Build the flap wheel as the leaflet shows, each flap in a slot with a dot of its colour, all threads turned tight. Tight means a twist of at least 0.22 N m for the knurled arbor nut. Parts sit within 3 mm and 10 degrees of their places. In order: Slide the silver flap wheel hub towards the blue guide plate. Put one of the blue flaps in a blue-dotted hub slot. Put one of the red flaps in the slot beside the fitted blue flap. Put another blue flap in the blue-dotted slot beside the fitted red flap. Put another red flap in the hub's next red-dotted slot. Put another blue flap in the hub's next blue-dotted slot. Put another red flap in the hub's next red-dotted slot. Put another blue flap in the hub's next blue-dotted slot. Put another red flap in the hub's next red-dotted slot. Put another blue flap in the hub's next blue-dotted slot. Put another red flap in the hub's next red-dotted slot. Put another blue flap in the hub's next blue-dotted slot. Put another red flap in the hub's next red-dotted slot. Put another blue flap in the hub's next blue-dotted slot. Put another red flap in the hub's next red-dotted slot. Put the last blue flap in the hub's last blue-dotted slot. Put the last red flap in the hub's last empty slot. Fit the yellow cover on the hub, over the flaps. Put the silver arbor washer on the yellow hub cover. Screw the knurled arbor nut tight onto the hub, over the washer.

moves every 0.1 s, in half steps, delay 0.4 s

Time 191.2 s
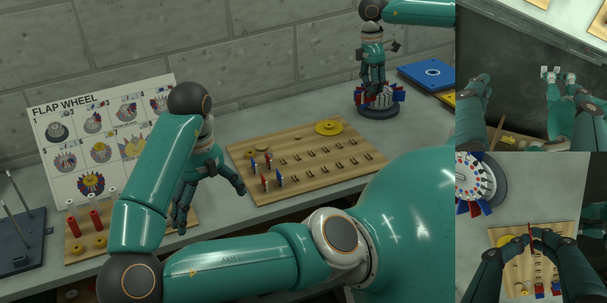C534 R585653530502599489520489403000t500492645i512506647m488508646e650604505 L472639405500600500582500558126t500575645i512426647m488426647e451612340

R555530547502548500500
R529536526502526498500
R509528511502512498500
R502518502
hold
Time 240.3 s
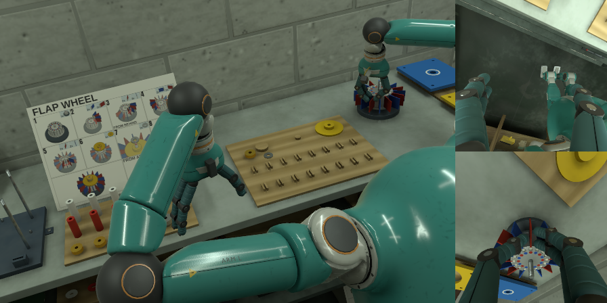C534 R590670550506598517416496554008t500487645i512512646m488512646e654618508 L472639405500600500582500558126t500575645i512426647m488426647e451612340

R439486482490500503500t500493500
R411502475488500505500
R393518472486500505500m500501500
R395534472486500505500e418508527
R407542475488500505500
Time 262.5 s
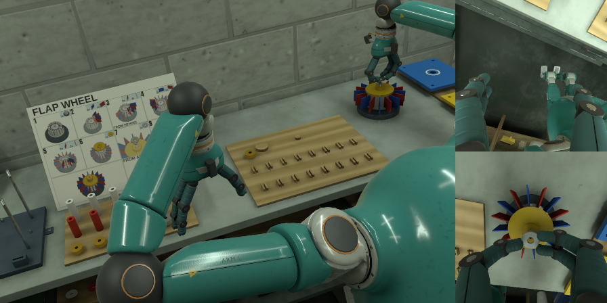C534 R599663562500600500586500551019t500480630i512516631m488514630e651617510 L472639405500600500582500558126t500575645i512426647m488426647e451612340

Rt500504497m500498499
hold
hold
R500500502500500504500
R500500502499500510500
R502502502
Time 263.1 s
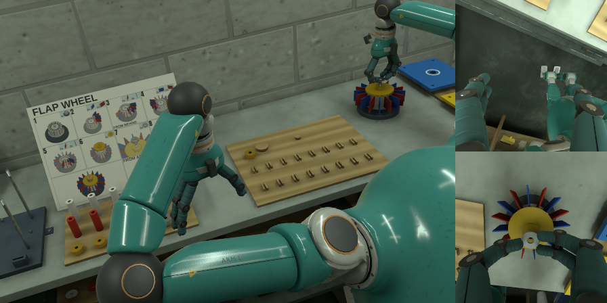C534 R599663562500600500586500551019t500480630i512516631m488514630e651617510 L472639405500600500582500558126t500575645i512426647m488426647e451612340

R502504500
R500506500
R500508500
R500510500
R500508500
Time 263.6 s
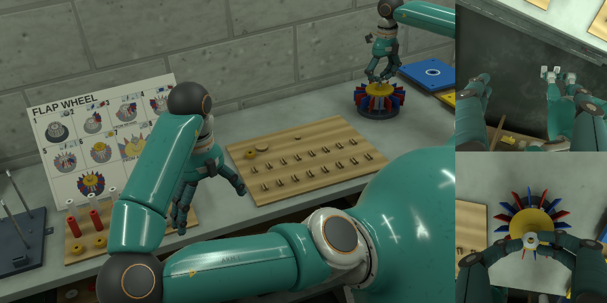C534 R599663563496600500586504551019t500480629i512517631m488515630e653618509 L472639405500600500582500558126t500575645i512426647m488426647e451612340

R500504500
hold
hold
R500508500
R500516500
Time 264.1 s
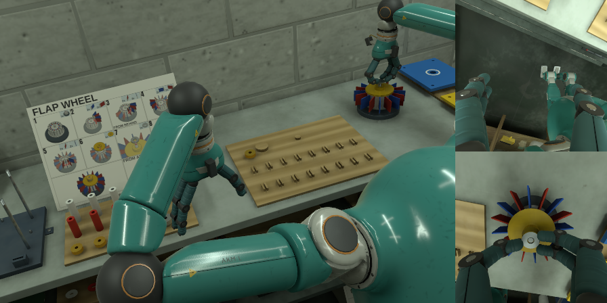C534 R599665563496600500586504551019t500480629i512517631m488515630e653618509 L472639405500600500582500558126t500575645i512426647m488426647e451612340

R502516500
R500512500t500503499m500498500
R500508500t500501500i500499500m500499500
Rt500499500i500501500m500501500
Rt500498500i500503500m500503500
Rt500496500i500504500m500504500
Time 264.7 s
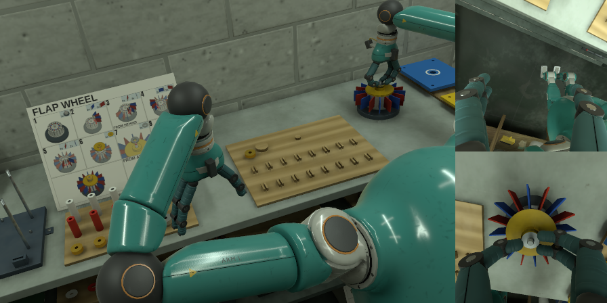C534 R599667562496600500586504551019t500480629i512517631m488515630e653619509 L472639405500600500582500558126t500575645i512426647m488426647e451612340

Rt500495500i500505500m500505500
Rt500495500i500508500m500509500
Rt500497500i500506500
Rt500499500m500505500
Ri500501500
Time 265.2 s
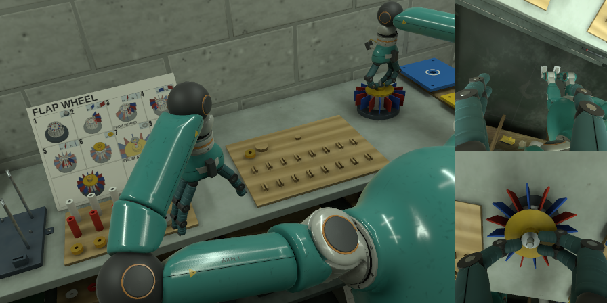C534 R599668562496600500586504551022t500478630i512518630m488516630e654619509 L472639405500600500582500558126t500575645i512426647m488426647e451612340

R500498500
R500494500
R500488500
R498478500
R498466500
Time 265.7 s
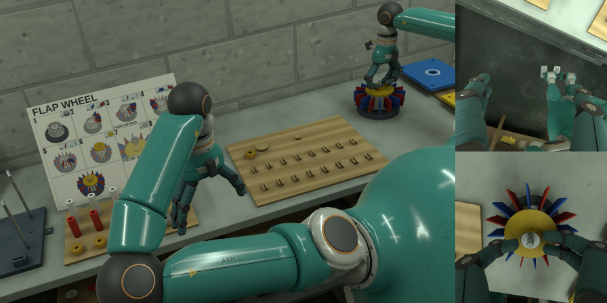C534 R599668562496600500586504551035t500474629i512525631m488525630e654619509 L472639405500600500582500558126t500575645i512426647m488426647e451612340

R500460500
R500462500
R500472500
R500484500
hold
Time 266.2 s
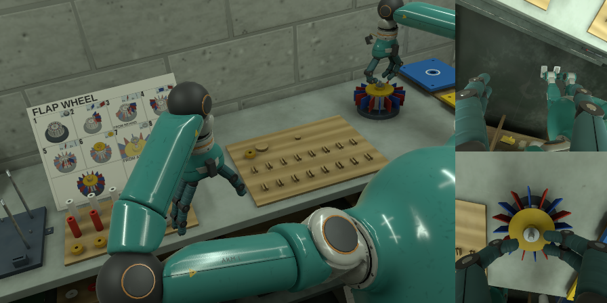C534 R599662563496600500586504551035t500474629i512525631m488525630e653618509 L472639405500600500582500558126t500575645i512426647m488426647e451612340

R500498500
hold
hold
hold
Rt500495506i500505506m500506506
